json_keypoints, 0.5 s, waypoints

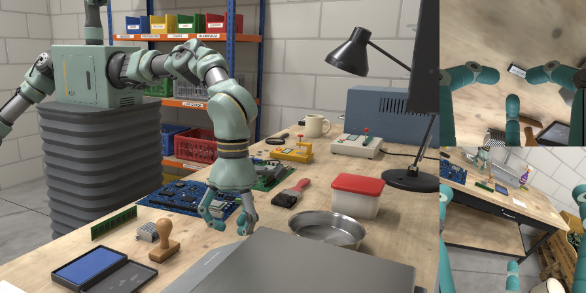R 429 -119 271, 19 98 -7, 98 -20 -1, 142, tips 0 -82 147, 71 41 147, -71 41 147. L 385 769 38, 5 8 -100, 50 86 9, 34, tips 0 25 133, 22 -13 133, -21 -12 133. Camera 973 1078 383, -83 -49 -25, -51 86 1
{"right": {"points": [405.9, -236.3, 279.9, 349.8, -103.1, 272.1, 508.7, -134.8, 270.6], "thumb": [0.0, -81.8, 146.7], "index": [70.7, 40.8, 146.8], "middle": [-70.7, 40.8, 146.7]}, "left": {"points": [379.2, 759.9, 157.7, 398.7, 792.5, 40.7, 371.8, 746.0, 35.7], "thumb": [0.0, 25.1, 132.9], "index": [21.7, -12.7, 132.9], "middle": [-21.3, -12.3, 132.5]}}

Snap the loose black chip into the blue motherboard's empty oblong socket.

{"right": {"points": [405.7, -236.3, 279.9, 349.6, -103.0, 272.1, 508.6, -134.8, 270.7]}, "left": {"points": [380.6, 759.7, 145.4, 400.4, 793.1, 28.7, 373.4, 746.4, 23.3], "thumb": [0.0, 25.0, 133.0], "index": [21.9, -12.9, 133.0], "middle": [-22.0, -12.7, 132.8]}}
